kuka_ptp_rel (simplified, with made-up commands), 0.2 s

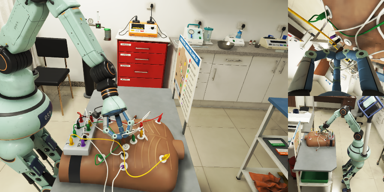R joints 21 28 113 -98 27 35, 501 -327 165, 34 -65 -68, 84 54 -9, 0, tips 0 -8 133, 7 4 130, -6 7 134. Torso joints 303. Base. Camera 538 -828 631, 5 86 -50, 100 -2 6

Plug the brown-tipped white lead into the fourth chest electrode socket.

PTP_REL {A1 0.18, A2 0.07, A3 0.17, A4 0.06, A5 -1.02, A6 0.15}
GRIP(0.0)
